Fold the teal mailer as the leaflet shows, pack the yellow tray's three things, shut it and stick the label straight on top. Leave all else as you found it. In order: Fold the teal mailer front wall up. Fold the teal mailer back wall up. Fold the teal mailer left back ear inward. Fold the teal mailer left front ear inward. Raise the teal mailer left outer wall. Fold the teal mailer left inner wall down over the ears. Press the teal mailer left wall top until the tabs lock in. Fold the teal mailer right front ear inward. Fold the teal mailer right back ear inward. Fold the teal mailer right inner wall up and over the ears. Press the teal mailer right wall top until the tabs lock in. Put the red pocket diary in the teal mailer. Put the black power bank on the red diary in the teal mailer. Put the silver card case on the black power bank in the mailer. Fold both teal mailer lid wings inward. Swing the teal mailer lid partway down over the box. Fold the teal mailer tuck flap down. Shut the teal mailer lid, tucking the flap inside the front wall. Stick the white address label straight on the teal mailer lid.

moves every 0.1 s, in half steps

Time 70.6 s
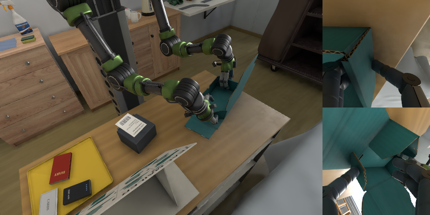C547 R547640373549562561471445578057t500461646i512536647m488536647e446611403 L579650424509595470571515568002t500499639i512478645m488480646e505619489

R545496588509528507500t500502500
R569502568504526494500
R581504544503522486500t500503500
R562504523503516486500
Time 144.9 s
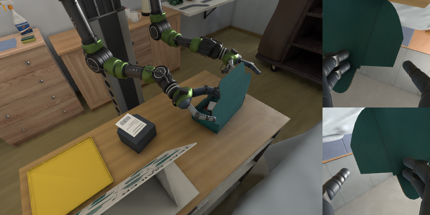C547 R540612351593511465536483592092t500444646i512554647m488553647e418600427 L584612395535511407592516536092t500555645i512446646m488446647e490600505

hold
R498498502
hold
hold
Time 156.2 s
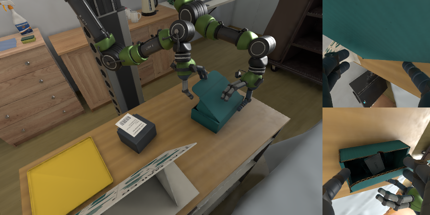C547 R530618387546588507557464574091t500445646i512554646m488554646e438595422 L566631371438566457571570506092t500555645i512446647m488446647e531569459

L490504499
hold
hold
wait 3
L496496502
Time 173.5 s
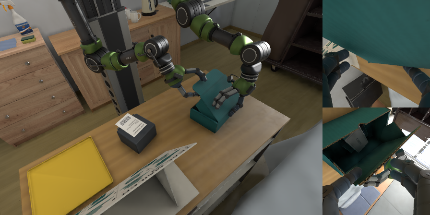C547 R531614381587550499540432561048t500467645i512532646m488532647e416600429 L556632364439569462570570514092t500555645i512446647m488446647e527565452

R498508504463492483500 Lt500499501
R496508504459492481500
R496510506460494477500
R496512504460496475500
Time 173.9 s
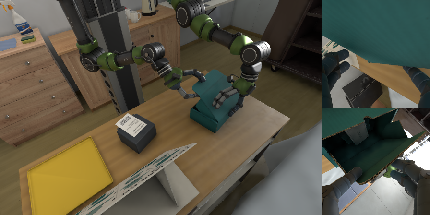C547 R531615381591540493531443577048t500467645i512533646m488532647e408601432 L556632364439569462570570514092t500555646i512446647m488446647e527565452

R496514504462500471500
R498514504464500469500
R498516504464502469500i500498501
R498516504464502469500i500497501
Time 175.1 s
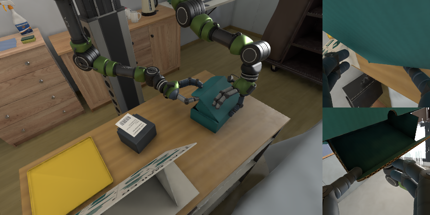C547 R531622382597497476522478595050t500466646i512535647m488532647e400601435 L556632364439569462570570514093t500556646i512446647m488446647e528565452

R504502496496520498500i500492499
hold
R500498496498508500500i500491500
Rt500502500
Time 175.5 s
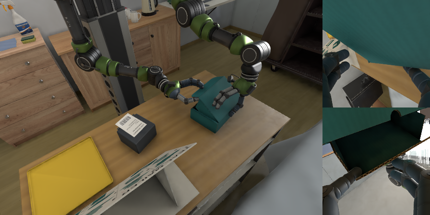C547 R532622382595495470528478593050t500466646i512535647m488532647e401601434 L556632364439569462570570514092t500556645i512446647m488446647e528565452

Ri500490499
Lt500498500
R500496494496498502500i500489499
R499496492490488501500
R499494490486480503500t500503499i500489498 Lt500497500
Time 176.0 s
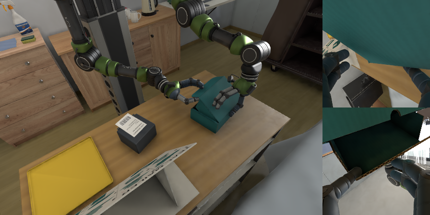C547 R532622382596495473526479594050t500466646i512534647m488532647e401601434 L556632364439569462570570514092t500556645i512446647m488446647e528565452

R497494490482476503500i500489498
R499498492482484503500i500489498
R498502496484498503500i500489498
R500508500488512503500
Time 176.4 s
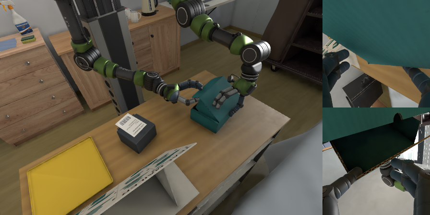C547 R531622381598494482517487598048t500467645i512533647m488532647e400601435 L556632364439569462570570514091t500555645i512446647m488446647e528565452

R502508504488522501500
R502508504490522501500i500489498 Lt500499500
Ri500489498
Rt500502500
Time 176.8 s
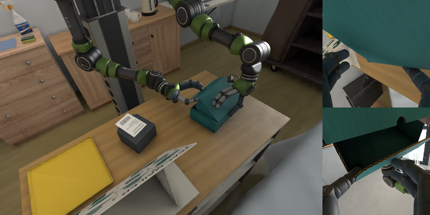C547 R532623382597493475524489596048t500467645i512533647m488532647e402601434 L556632364439569462570570514091t500554645i512446647m488446647e528565452

Ri500488498
hold
Ri500487498 Lt500499501
R498500496496508502500
R496498494502516502500
R492496493508524501500 Lt500499500
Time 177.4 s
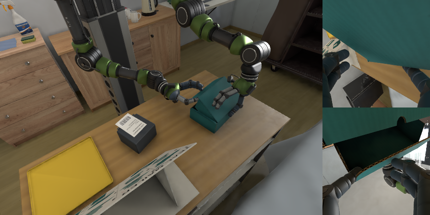C547 R532623382596493472527488596048t500468646i512534646m488532647e402601434 L556632364439569462570570514091t500554646i512446647m488446647e528565452

R489494491512530501500i500486498
R487494491512532501500i500486498
R491494491502530506500t500500499 Lt500501500
R495496490491526511500i500486498
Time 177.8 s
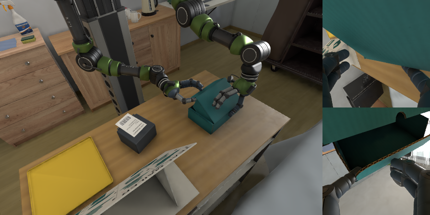C547 R530623381592496460539482590047t500468646i512533646m488532647e403601433 L556632364439569462570570513090t500553646i512446647m488446647e528565452

R499496486478522518500t500499499
R501498482470522524500 Lt500502499
R501502482472528526500t500498500i500485499 Lt500503499
R499506484476536524500 Lt500504499
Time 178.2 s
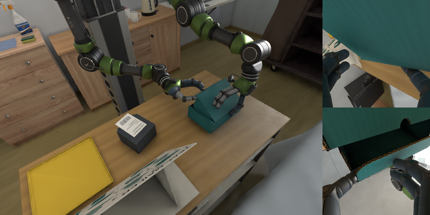C547 R531622381590498456543492590046t500471645i512536644m488532647e405601433 L556631363439569461571570512089t500552646i512446647m488446647e528564451

R497510484486546519500t500495500i500482500 Lt500505499
R495512482495554516500t500493500i500480501 Lt500506499
R493514481499560514500t500491500i500477502 Lt500507499
R491514481501562514500t500488500i500475503
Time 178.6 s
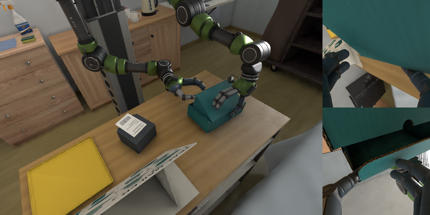C547 R531622381583502445555490583044t500474645i512540643m488532647e410601433 L555631362438568461571570511089t500552646i512446647m488446647e528564451

R490514479497554514500t500486500i500473503 L502506520508496501500t500508499
R488512475t500485500i500471504
Rt500483500i500470504 Lt500508498
Rt500482500i500468504
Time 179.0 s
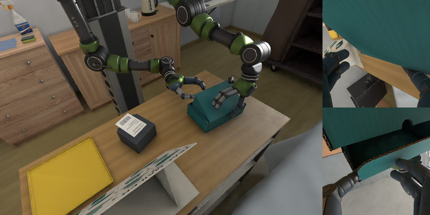C547 R531623382579504438562486578046t500473646i512540644m488532647e413601433 L555631362438568462571570509091t500554646i512446647m488446647e528564451

Rt500482499i500467503 L504506520
Rt500482499
Rt500481498 Lt500507498
Rt500481498 Lt500508498
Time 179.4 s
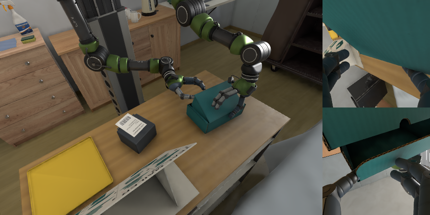C547 R530623382579504438562486577048t500471646i512539646m488532647e413601433 L555631362438568461571570508091t500554646i512446647m488446647e528564451

Rt500480498
Rt500480498i500467500
R496512472487532517500t500479498 Lt500508497
R500512474487522513500i500466499
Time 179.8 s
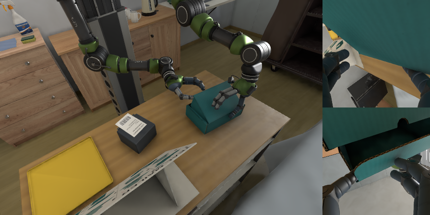C547 R530622382579504439561485578050t500468645i512538647m488532647e412601433 L555631361438568461571570508091t500555645i512446647m488446647e528564451

R502510476487512511500t500480498
R502510478489506509500 Lt500508498
R502508478489502507500t500490499i500481499m500499499
R502508480490500505500t500504500i500493498m500496499
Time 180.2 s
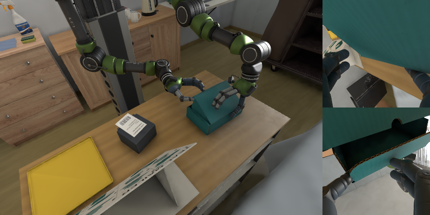C547 R531623382586501448551483584053t500462644i512531648m488531646e408601433 L555631362438569462571570509095t500558644i512446647m488446647e528564451

R503506484490496505500t500512499m500493498
R507504491490492503500t500516498i500491497m500491498 Lt500503500
R508500497490486501500t500514498m500492499 Lt500501501
R510498501492480499500t500510499i500487498m500496500 Lt500499501
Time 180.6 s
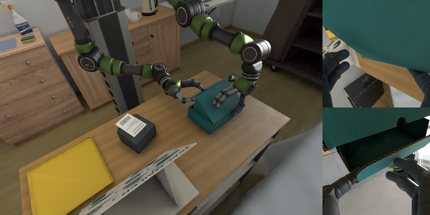C547 R531623381590498456543484589041t500472644i512538647m488522645e406601433 L556631364439570462572569512099t500562644i512446647m488446647e528565452

R512498501494476498500t500504500i500488499m500501501 Lt500496502
R512498501496474496500t500500501i500491499m500504501 Lt500494502
R510498501496478496500t500497501i500494499m500505501 Lt500493502
R508496501t500496501i500496499m500505500 Lt500491502
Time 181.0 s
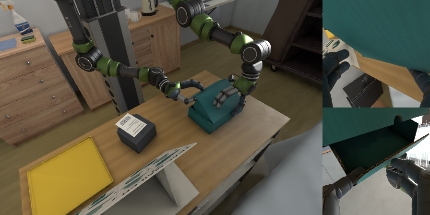C547 R532623382595495469530484594040t500472644i512533646m488526646e403601434 L557631364440570462572568513099t500562644i512446647m488446647e528565452

Rt500496501i500499500m500504501 L492504505t500490502
Rt500496501i500499500 Lt500489502
Rm500502500 Lt500488502
R506498498500498500500t500497501 Lt500487502
Rt500497501m500501500 Lt500487502
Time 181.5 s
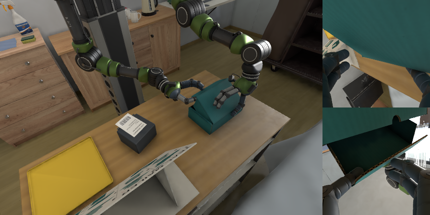C547 R532623382595495470529485595044t500469644i512532646m488529646e402601434 L557631364440570462572568513097t500560645i512446647m488446647e528565452

Ri500500501 Lt500486501
Lt500486501
Rm500501500 L490502503t500485501
L492502495
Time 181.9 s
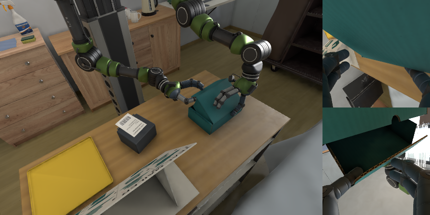C547 R532623382595496470529484595046t500468645i512533647m488530646e402601434 L557632364440570462572568513094t500558645i512446647m488446647e528565452

L493500487t500485501
L487500483498506502500
R506500498 L479500484494514502500t500490501
L471500488490520499500t500495501
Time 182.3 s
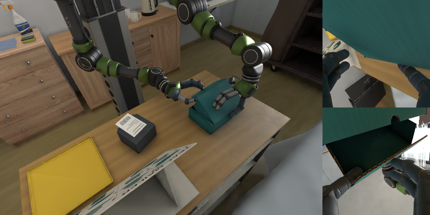C547 R532623382596495471528484595047t500467645i512533647m488531646e402601434 L555632361438569464572569508083t500546646i512446647m488446647e529561449

L467500491490520499500t500498501
L470500500492516499500t500501500
R502500498500502500500 L477500508t500502500
R502500498506506500500 L485502513t500502500
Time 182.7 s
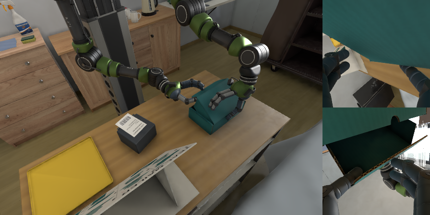C547 R532623382595495471528484595047t500467645i512533647m488531646e403601434 L552631360436568466573568499088t500551646i512446647m488446647e527562449

R500502500512510501500 L487504511t500501500
R500502500520514502500 Lt500501500
R498504500524518502500
R498504500526520502500 Lt500501500
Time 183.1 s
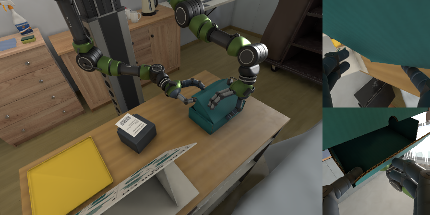C547 R532623382594499465534476591048t500467645i512535647m488531646e403601433 L551631361436568466573568498089t500553646i512446647m488446647e526564450

R498504500526520502500i500498499 Lt500501500
R498504500528518502500i500497499m500499500 Lt500501500
R498506500528518500500i500496499m500501500 Lt500502500
R498508502530518500500
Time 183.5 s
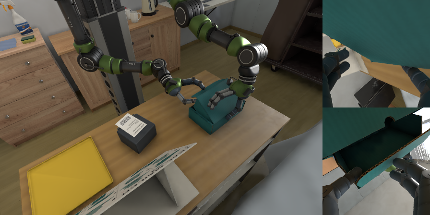C547 R532624382590506456543463583050t500467645i512536647m488530646e405601433 L551631361436568466573568498090t500553646i512446647m488446647e526564450

R498506502528518500500i500494500
Ri500493500m500501500 Lt500502500
R500502500512508501500i500492500
Ri500491499
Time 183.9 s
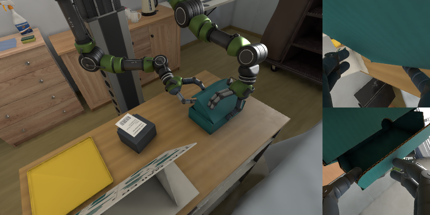C547 R531625382586511451548453574050t500467645i512535647m488531646e406601433 L551631361435568466573568498091t500555646i512446647m488446647e526564450

hold
Ri500491499 L495504508
Lt500502499
R500502498506504500500i500492499
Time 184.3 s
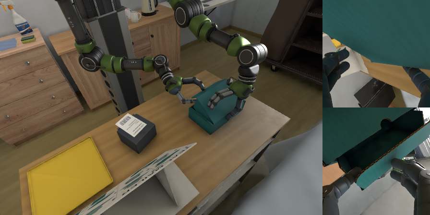C547 R531625382586512451548453573048t500467645i512533646m488532646e406601433 L551631361435568466573568498092t500555645i512446647m488446647e526564450

R500506500520508498500i500492499
R500510502533512495500 Lt500501500
R500512504539516493500
R500512506539522491500i500493500
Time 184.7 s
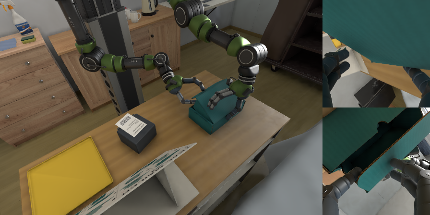C547 R531627383584516449550441564048t500467645i512532646m488532646e407601433 L551631361435568466573568498092t500556645i512446647m488446647e526564450

R499510508533530493500
R499508510529536492500
R499506512525540494500
R499506512523542494500 Lt500500501
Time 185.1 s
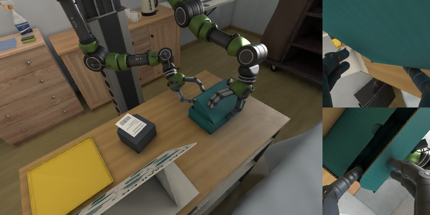C547 R531628385574522436557428541047t500467645i512530647m488532646e412601432 L551631361435568466573568498092t500555645i512446647m488446647e526564450

R499506510518544495500i500495500
R501506510516546497500i500496500
R501504510514548497500
R503504510514546497500i500497500
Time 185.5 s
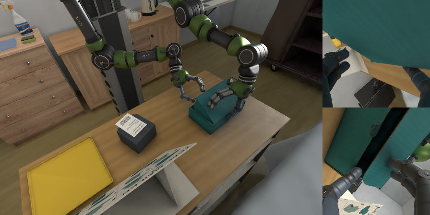C547 R531629386557527422562424519047t500467645i512530647m488532646e422600433 L551631361435568466573568498092t500555646i512446647m488446647e526564450

R503506508517544493500
R506508506519540491500i500498500
R508510505523536486500i500499500
R508510503523528488500 Lt500501499
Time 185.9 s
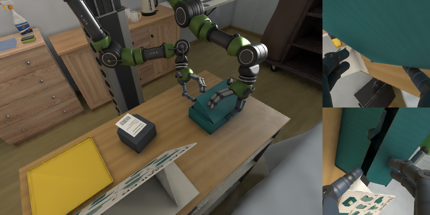C547 R531630388542532415559419498046t500467645i512529646m488532646e431598433 L551631361435568466573568498092t500555646i512446647m488446647e526565450

R506506498517518491500i500501500
Ri500501501
Ri500503501
R498502498
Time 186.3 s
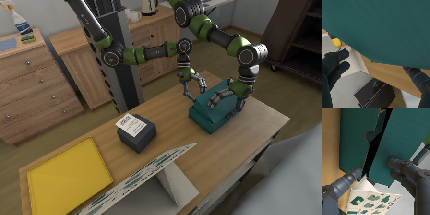C547 R532631388538535415556418491046t500467645i512529646m488532646e434597433 L551631361435568466573568498092t500555645i512446647m488446647e526565450

Ri500504501 L495504508
Ri500505502
R502504498506504496500i500505502 L497506512498502500500
R504508500513508493500i500505502 L497506514492504497500
R506510500517508489500i500505502 L499508518488508495500t500501501
R506512502519508489500 L499508518487508493500
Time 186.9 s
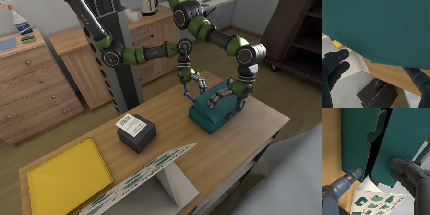C547 R532632388537538415553416486048t500467645i512531647m488532646e434597433 L551632362436568465574567493092t500555645i512446647m488446647e525568453

R506514502519506491500i500504501 L499508518487510493500
R502516502517506491500 L499508518487510493500
R502518502515504493500 L497508516485512493500
R500520504514504495500 L497508516485512491500i500501500m500501500
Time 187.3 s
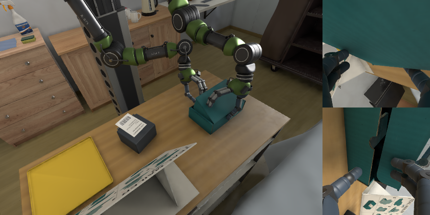C547 R533634389537543418548415478049t500467645i512533647m488532646e434597432 L551632363436568463576563484093t500556646i512446647m488446647e523573457

R498518504512504497500 L497508516485512491500t500496500i500504500m500504500
R498518504 L497508514487512491500t500491500i500509500m500508500
R498516504506502498500 L497508514487512491500t500487500i500511500m500510500
R498514504506502498500 L497508514487510491500t500491501i500508501m500505501
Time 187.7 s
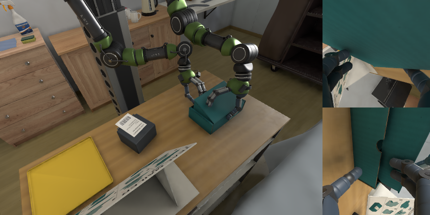C547 R533637389537547420546416472048t500467645i512531647m488532646e434597432 L551633365437568461578557473088t500554646i512447646m488451647e521577461

R496510502 Lt500492500i500508500m500503500
L495504510494504496500t500496500i500505500m500499500
Lt500498500i500504500m500498500
Ri500507500 Lt500499500i500502501m500497500
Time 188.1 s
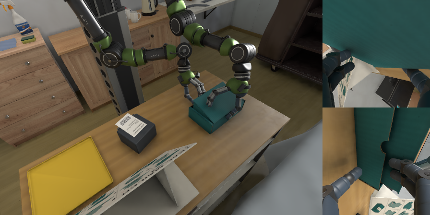C547 R532639390537548421546416471047t500467645i512530647m488531646e433597432 L551634366438567460578553467083t500552646i512450646m488454647e520579463

R500498498 Lt500499500m500497500
Ri500508500 Lt500499500i500501501
Ri500508501 Lm500498500
R500498500i500509502m500502501 Lt500499500i500499500
R494498504 L496506504498502494500
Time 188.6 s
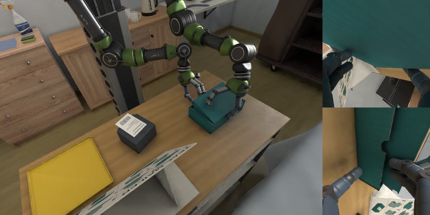C547 R532639390537548420546416470047t500467645i512530646m488531646e433597432 L551634366438567460578553467085t500553646i512450647m488451647e520579463

R489496509i500509502 L496508504495502490500t500499500m500499500
R483494513 L496510506493502487500t500500499
R479490516i500508501 L494510506491502485500i500501500
R473482516i500508501m500499500 L496512506491500483500
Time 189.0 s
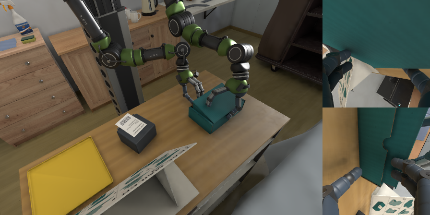C547 R530639392537548420546416470050t500467645i512536647m488533647e431598432 L551635366441569458580548465086t500553645i512449647m488450647e518581465

R467478515i500502500 L496514504491498481500t500501501i500498500m500496500
R465472513i500496499 L498514504491498483500
R463470511i500494499 L498514504493498485500t500502500i500498500
R463470507 L498516504495498488500
